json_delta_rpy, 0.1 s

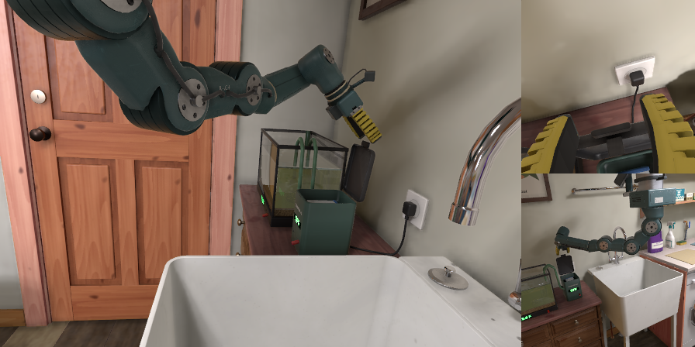R 529 410 330, 69 -1 -73, -1 -100 0, 60. Base. Camera 143 -360 426, 13 96 -26, 99 -12 7

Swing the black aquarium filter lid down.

{"arm": {"position": {"x": 4.7, "y": -0.4, "z": -0.5}, "grip": 0.64}}
